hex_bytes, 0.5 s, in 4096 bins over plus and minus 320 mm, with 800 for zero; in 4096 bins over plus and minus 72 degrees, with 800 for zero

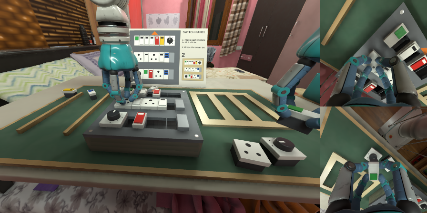R 225 98 152, 0 100 1, -99 0 16, 29, tips 0 -21 122, 22 0 122, 0 22 122, -21 0 122. L -93 131 277, -1 100 2, 7 -2 100, 18, tips 0 16 122, 16 0 122, 0 -16 122, -16 0 122. Camera 210, 0 50 87, 100 0 0

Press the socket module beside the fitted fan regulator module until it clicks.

7FC8018017FD8027F8E2D8008008008008008008008008008008008008007FF7EA8117FE800D818008378078448008088007BB80A7C0800807
